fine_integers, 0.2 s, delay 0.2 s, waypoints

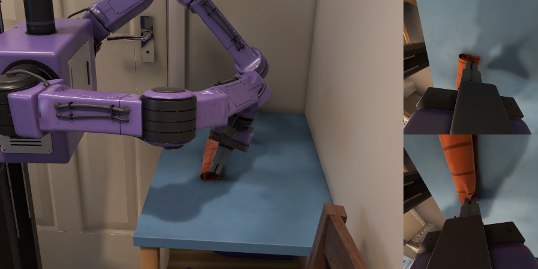R 446 -27 816, -33 4 -94, 94 -9 -34, 4. L 469 187 815, -33 4 -94, 94 -11 -34, 4. Base. Camera 402 -1087 1377, 1 91 -41, 100 0 2
44584,-2692,81566,-21240,-19251,3297,397,46944,18712,81500,-21384,-19119,3318,377,0,0,0

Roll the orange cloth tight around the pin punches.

45219,-2796,80831,-20852,-18897,3808,0,47642,18628,80680,-20973,-18793,3830,216,16,0,-7
